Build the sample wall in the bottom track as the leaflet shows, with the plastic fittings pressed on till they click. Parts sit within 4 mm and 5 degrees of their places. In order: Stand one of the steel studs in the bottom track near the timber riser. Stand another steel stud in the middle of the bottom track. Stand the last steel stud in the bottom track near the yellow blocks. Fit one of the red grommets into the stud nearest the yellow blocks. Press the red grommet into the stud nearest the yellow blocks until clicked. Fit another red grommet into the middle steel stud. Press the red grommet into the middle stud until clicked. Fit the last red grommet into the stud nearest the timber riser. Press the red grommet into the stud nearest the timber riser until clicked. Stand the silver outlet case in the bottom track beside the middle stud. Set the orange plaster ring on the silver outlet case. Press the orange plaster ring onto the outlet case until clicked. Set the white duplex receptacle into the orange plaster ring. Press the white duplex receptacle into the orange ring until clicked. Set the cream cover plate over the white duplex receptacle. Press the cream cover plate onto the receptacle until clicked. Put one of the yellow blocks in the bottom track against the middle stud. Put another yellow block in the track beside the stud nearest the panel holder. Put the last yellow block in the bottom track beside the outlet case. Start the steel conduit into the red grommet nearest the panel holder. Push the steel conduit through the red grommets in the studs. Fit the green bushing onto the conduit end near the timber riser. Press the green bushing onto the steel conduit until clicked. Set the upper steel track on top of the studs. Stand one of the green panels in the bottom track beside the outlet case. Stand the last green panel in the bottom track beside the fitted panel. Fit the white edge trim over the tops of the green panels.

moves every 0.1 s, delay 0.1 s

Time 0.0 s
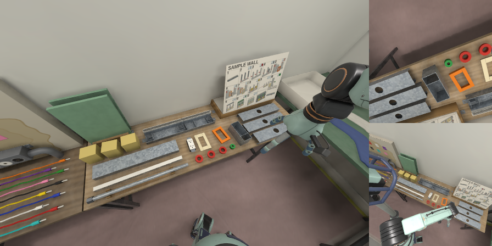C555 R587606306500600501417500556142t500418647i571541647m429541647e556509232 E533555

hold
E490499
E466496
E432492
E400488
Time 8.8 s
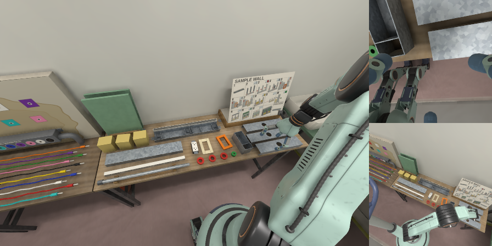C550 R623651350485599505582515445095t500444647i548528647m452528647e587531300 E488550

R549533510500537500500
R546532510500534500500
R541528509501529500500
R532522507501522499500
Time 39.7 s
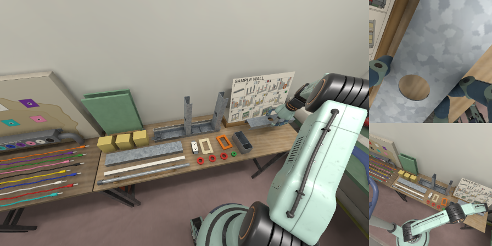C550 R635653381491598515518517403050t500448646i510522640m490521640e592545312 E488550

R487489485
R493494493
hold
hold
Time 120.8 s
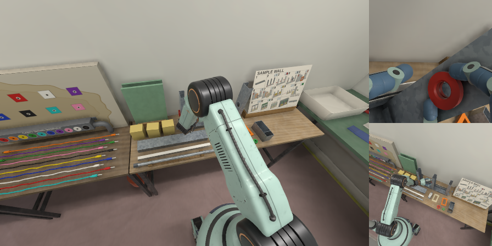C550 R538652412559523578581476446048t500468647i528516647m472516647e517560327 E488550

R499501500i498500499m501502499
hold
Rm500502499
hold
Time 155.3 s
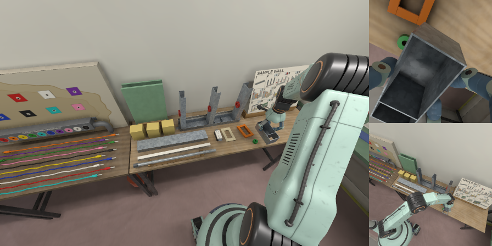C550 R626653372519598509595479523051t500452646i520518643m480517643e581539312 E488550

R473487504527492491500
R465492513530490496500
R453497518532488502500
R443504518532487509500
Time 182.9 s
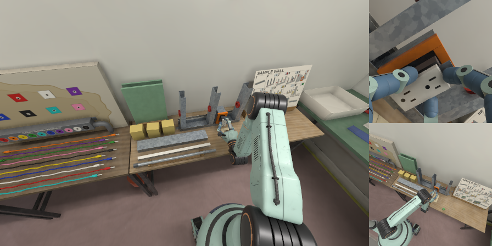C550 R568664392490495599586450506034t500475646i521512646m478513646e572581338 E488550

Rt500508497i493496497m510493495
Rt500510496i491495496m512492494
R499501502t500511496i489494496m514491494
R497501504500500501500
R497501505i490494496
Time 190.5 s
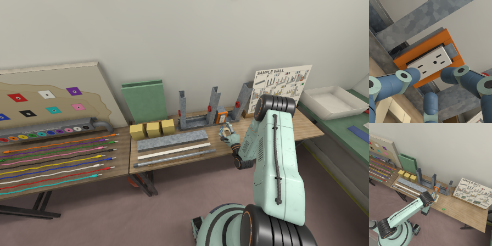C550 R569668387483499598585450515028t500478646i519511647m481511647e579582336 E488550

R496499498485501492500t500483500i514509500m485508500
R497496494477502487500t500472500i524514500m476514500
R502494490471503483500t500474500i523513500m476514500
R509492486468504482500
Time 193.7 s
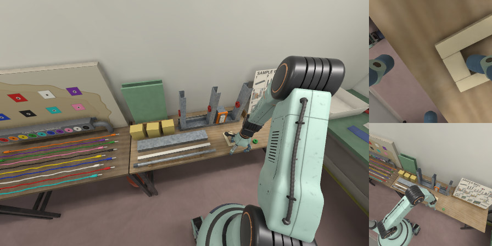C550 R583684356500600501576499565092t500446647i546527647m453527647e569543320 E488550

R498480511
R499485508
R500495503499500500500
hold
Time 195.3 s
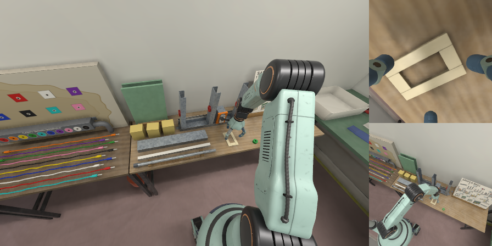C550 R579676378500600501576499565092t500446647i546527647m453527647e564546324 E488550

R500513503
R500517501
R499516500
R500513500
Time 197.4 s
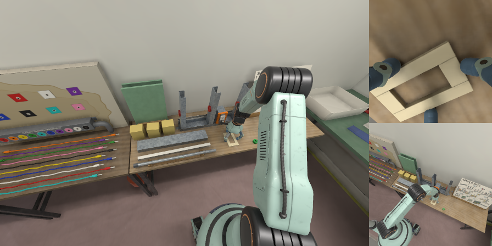C550 R579686376500600501576499564077t500454646i540523646m460524646e566551327 E488550

R507502464
R507502463499499500500m508492499
R507502464
R506502471
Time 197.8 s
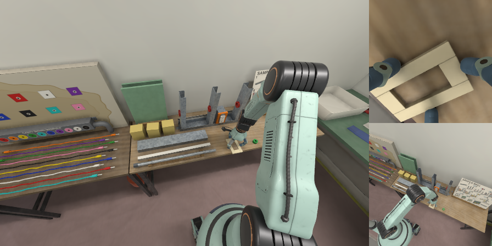C550 R582686364500600501576499565077t500454646i540523646m460525646e567547324 E488550

R504502479500500501500
R502504489503500502500
R501505494506500502500
R500506497506500501500
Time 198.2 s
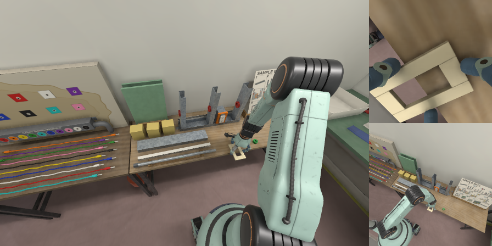C550 R583686355499600503576498565077t500454646i540523646m460524646e570544321 E488550

R501506496505500501500
R503505490503500501500
R504503483i489495499m508491499
R504504481502500501500
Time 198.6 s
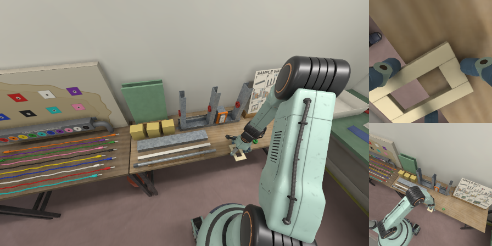C550 R584687353498599511576494565076t500454646i540523646m460525646e572543320 E488550

R503505482503500501500
R501505488504500501500i491495499m509491499
R501505495505500501500
hold
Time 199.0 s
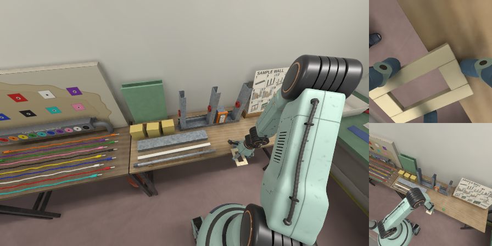C550 R585688347497599516576492565076t500454647i538523646m459524646e574542318 E488550

hold
hold
R499490504500500500500
R497476507
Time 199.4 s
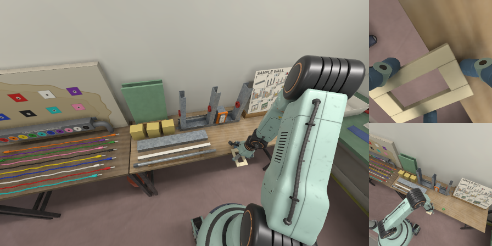C550 R585688347496598519576490565076t500453647i538523646m459523647e575541317 E488550

R489467503500498499500i493495499
R479462497500495497500
R467458491502492493500
R460456489505489490500
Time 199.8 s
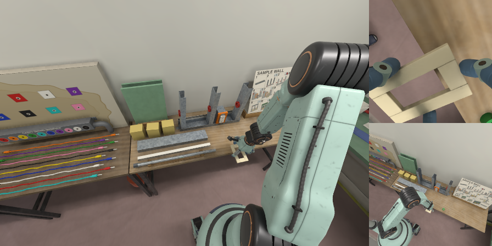C550 R580675348498598519573489567076t500453647i538523646m458523647e568531310 E488550

R467462500509489487500
R479470517513492486500
R486475528516493486500
R494484535520496487500
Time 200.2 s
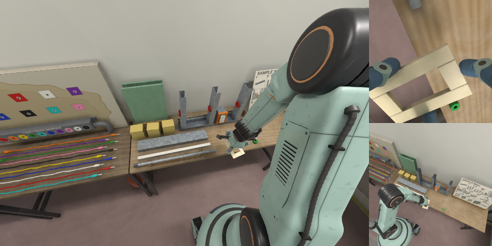C550 R567658350513594532559467574076t500453647i538522646m458523647e553519296 E488550

R500492542525498489500
R504501543528500494500
R506515540532501502500i494494499
R506526535533500512500
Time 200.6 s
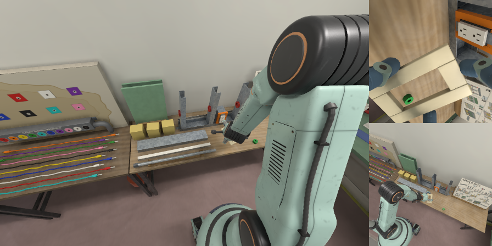C550 R567654370525570567549431554076t500453647i538522646m458523647e550528309 E488550

R502527534532498520500
R500522534530497525500
R500515531527497526500
R502510526523496524500
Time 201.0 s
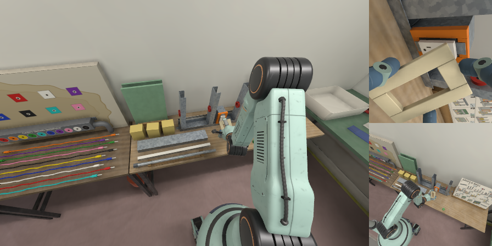C550 R566662385507538592569431523076t500453647i538522646m459523647e561554330 E488550

R503506519517496519500
R503504515512497513500
R502502514507498507500
R500501513504499504500
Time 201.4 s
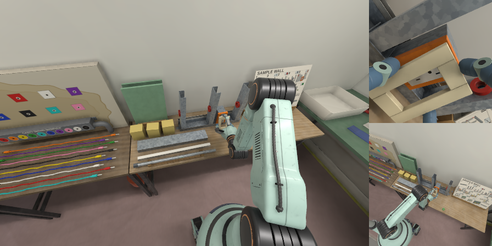C550 R566664394495516599583446513076t500453647i538522646m459523647e567567335 E488550

R500501508
Ri494496500m510492498
hold
hold
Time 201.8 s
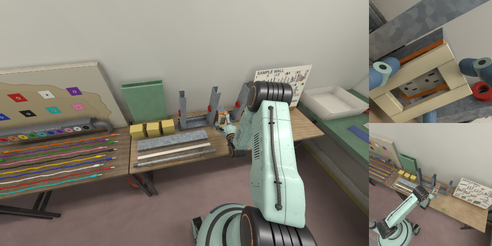C550 R566664397494514599585448513076t500453647i539522646m459523647e567568335 E488550

R500500502501500500500
R500500504502500499500
R500500504
R500500503
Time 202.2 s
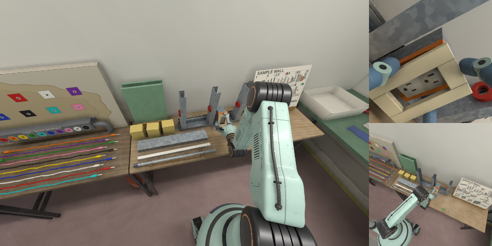C550 R566664397494513599584448512076t500453647i539522647m459523647e567569335 E488550

R501501502
R502502502
R502503502504497501500
R501502503507494501500
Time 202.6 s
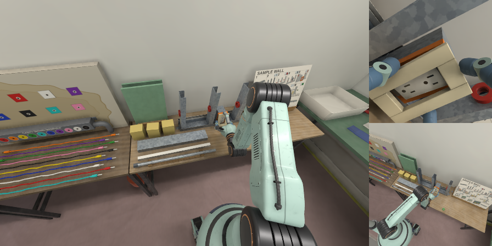C550 R567664399493512599584447512076t500453647i539522647m459523647e568571336 E488550

R501502505509492501500
R501501505509492501500
R501501502505495501500
hold
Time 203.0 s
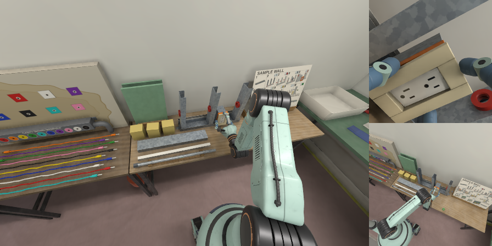C550 R567664400483499598583447514076t500453647i539522647m459523646e573578337 E488550

R500500500
hold
Ri495496499
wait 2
R499500501
hold
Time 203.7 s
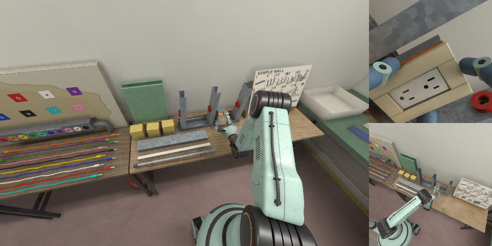C550 R567664400482499598584447515076t500453647i539522647m459523646e573578337 E488550

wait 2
Rt500505500i497498500m505496500
Rt500501500i500500501m501500500
Rt500498500i502501500m498501500
Rt500496500i504502500m496502500
Rt500494500i507504499m495502500
Ri505504500m496502500
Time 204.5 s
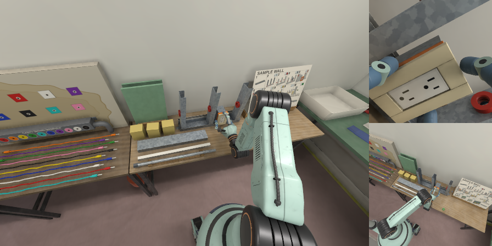C550 R567664401482499598583447515083t500450647i542523647m457525647e573578337 E488550

Rt500498500m498501500
Ri501501500
R501500498t500501500
R502501494500499500500
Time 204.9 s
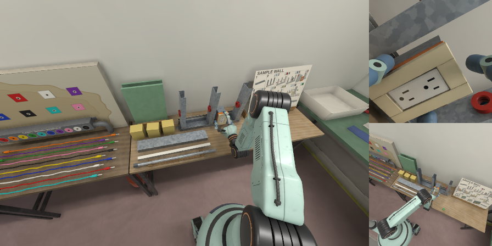C550 R567664400482499598583447515090t500446647i546526647m454526647e573578337 E488550

R502501491500499501500
R502501491
R501501494
hold
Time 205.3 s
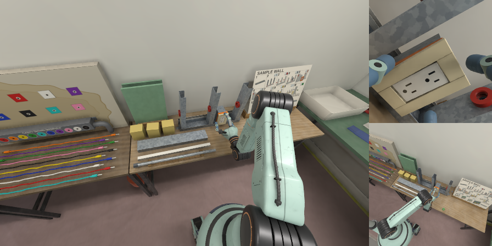C550 R567665397481499598584448515090t500447647i546526647m454526647e575578336 E488550

hold
Rt500506500i495497500m505497500
Rt500512500i490494500m511494500
Rt500511500i490494500
Rt500512500i490494500m511494500
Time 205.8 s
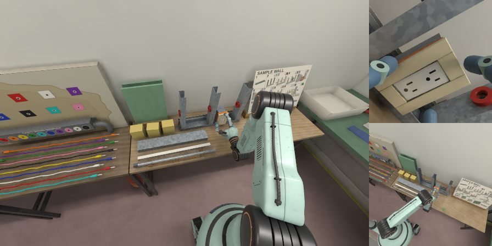C550 R567665397481499598584448515075t500455647i540523647m460522647e575579336 E488550

Rt500512500i489494500m511494500
Rt500502499i497499499m502499499
Rt500506498i492496498m507496498
Rt500502500i498499500m502499500
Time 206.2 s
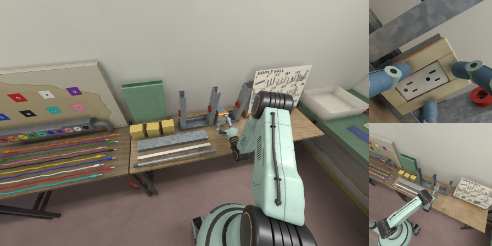C550 R567665397481499598584448515055t500465647i531518646m469517646e575579336 E488550

Rt500506499i494497499m506497499
Rt500507499i492495498m508496498
Rt500501500i499500500m501500500
Rt500502500i497498500m503498500
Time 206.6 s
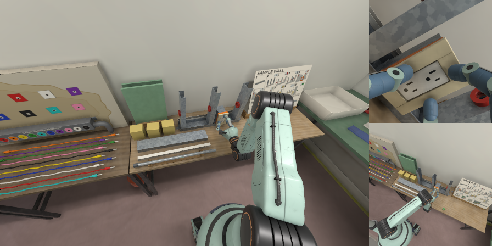C550 R567665397481499598584448515039t500472645i524514645m476514645e575579336 E488550

Rt500498501i503502502m497501502
Ri502501501
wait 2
R500500503
R499500507
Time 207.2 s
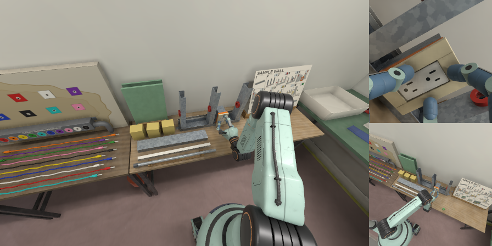C550 R567665397481499598584448515044t500470646i526515646m474515647e575579336 E488550

R498500509
R498500511
R497500513
R497501515t500497501m496499501
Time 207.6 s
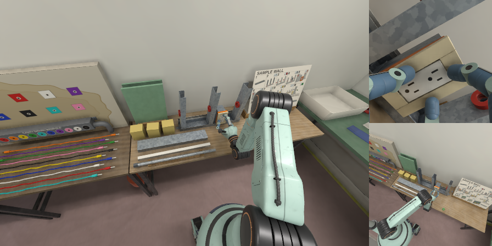C550 R567665400481499598584448515041t500472645i526515646m477516645e574578337 E488550

R497502517t500496502m495498502
R497502519t500495503m494497502
R496502520t500497502i497498499m498496501
Rt500501501i493496498m503494500
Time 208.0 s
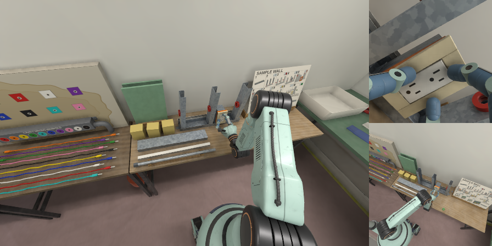C550 R566665402481500598584448516041t500473644i526515646m477517645e573578338 E488550

Rt500503500i490494497m506492499
R497501520502500500500
R497501520
hold
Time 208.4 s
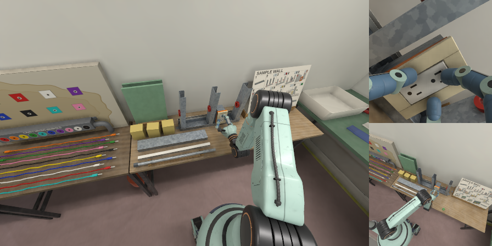C550 R566665402480501598584449518030t500475643i517510644m481515643e574578338 E488550

R498500518
R499500513
R501500506t500501502i501501500m501495501
R502501499t500500502i502501501m500496501
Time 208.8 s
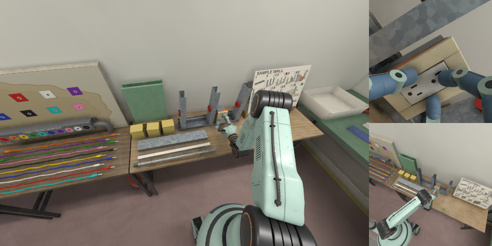C550 R566665401480501598584449518029t500475643i516509643m481515643e574578338 E488550

R503501492i503502501m499497501
R504501483t500497501i506503501m496500501
R505499476t500492502i511506502m491505502
R505499475t500489502i513508502m488507502
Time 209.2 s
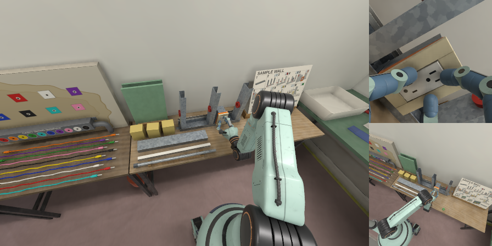C550 R568665395481500598584448516034t500473645i520512645m479512645e577579336 E488550

R504500479t500491501i511506502
R503500488
hold
R500500500i501501500m498501500
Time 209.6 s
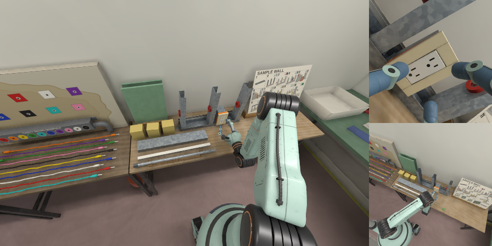C550 R569665387481499598584448516057t500463647i532518647m469518646e580579335 E488550

hold
R499500500499500499500t500494500i505503500m494503500
R492499499496499498500t500482500i515509500m485509500
R483497498493497497500t500480500i517510500m483510500
R468493496487494493500
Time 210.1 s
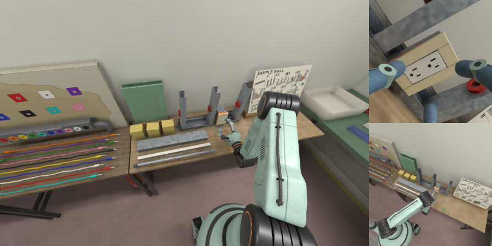C550 R568665387480502598583447518071t500456647i537522647m462522647e579577335 E488550

R455490492482491489500
R445486488481489486500
R441483485481487484500
R441479484482485482500
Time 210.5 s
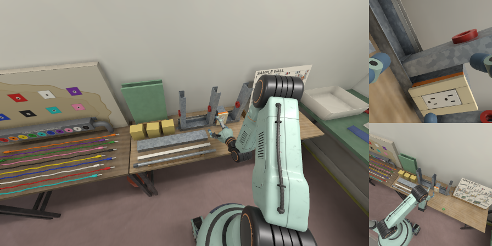C550 R549662384471528592571442540100t500442647i550529647m450529647e565557331 E488550

R441476484484484480500
R440475486486484479500
R441477489486484478500
R439480491484483475500
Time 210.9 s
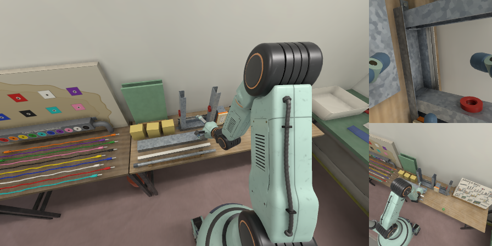C550 R523653378465557575542439567100t500441647i550529647m450529646e545532313 E488550

R441486493482484475500
R450493494481487477500
R461500495481491480500
R466506494481493481500
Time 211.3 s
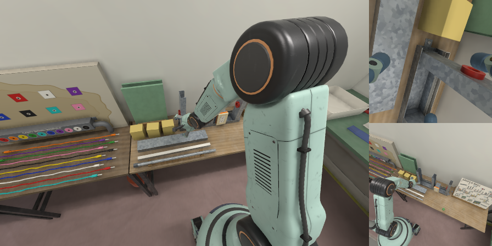C550 R497647374479586547501453588100t500441647i550529647m450529646e529523298 E488550

R463511492477492480500
R464513493476493480500
R471511494480495485500
R482508497486497491500
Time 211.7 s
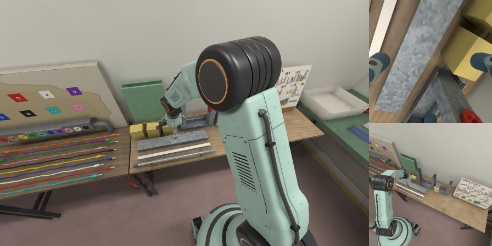C550 R483651370499598518484482597100t500441647i550529647m450529646e518531304 E488550

R492504498493499496500
hold
R501499500500500500500
hold
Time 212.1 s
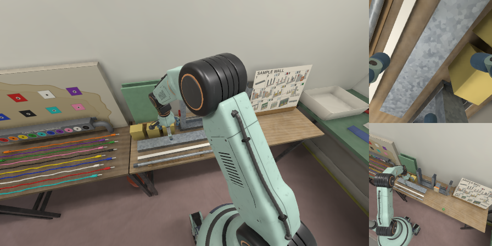C550 R478653369507600506480496598100t500441647i550529647m450529646e513538308 E488550

hold
B502500500
B511503500
B525508500
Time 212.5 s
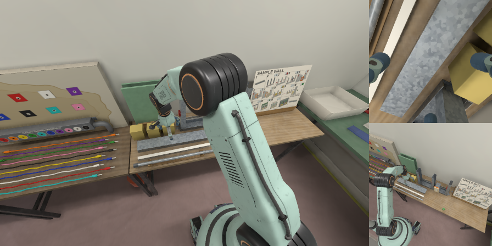C550 R478653369507600506480496598100t500441647i550529647m450529646e513538309 E488550

B538512500
B544513499
B540512499
B528509500
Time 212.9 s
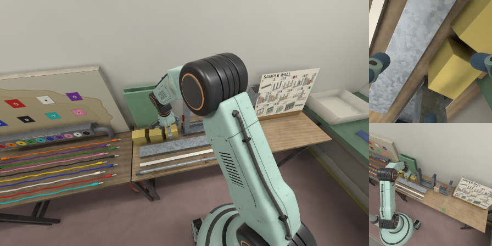C550 R479653369507600506480496598100t500441647i550529647m450529646e513537308 E488550

hold
hold
hold
hold
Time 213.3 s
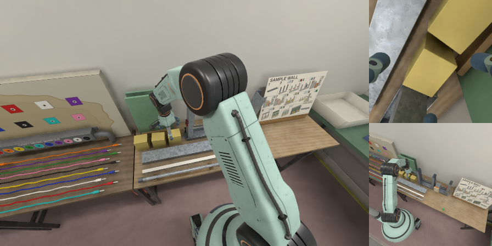C550 R478653369507600506480496598100t500441647i550529647m450529646e513538309 E488550

hold
hold
hold
R501500501
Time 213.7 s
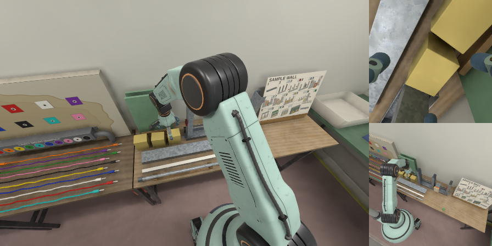C550 R478653369507600506480496598100t500441647i550529647m450529646e513538308 E488550

R504505509
R506511517500499499500
R507513519
R506511518500500500500
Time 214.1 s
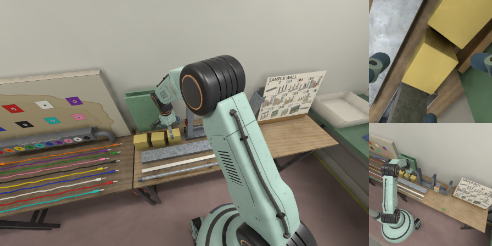C550 R480655373508600506480496598100t500441647i550529647m450529646e513540311 E488550

R504506510
hold
hold
hold
